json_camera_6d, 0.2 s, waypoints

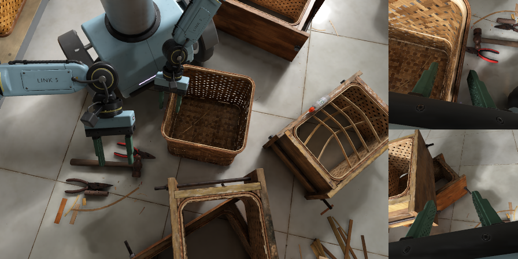R -198 77 684, 5 95 32, -100 6 -3, 61. L -91 -82 983, -14 78 61, -98 -20 4, 50. Camera 1179, 1 -28 -96
{"right": {"position": [-0.198, 0.077, 0.684], "rotation": [0.046, 0.320, -0.946, -0.998, 0.062, -0.027], "gripper": 0.061}, "left": {"position": [-0.091, -0.082, 0.983], "rotation": [-0.151, 0.588, -0.794, -0.979, -0.200, 0.038], "gripper": 0.050}}

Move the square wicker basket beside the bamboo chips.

{"right": {"position": [-0.198, 0.077, 0.684], "rotation": [0.046, 0.320, -0.946, -0.998, 0.062, -0.028], "gripper": 0.061}, "left": {"position": [-0.090, -0.082, 0.984], "rotation": [-0.151, 0.589, -0.794, -0.979, -0.201, 0.037], "gripper": 0.055}}
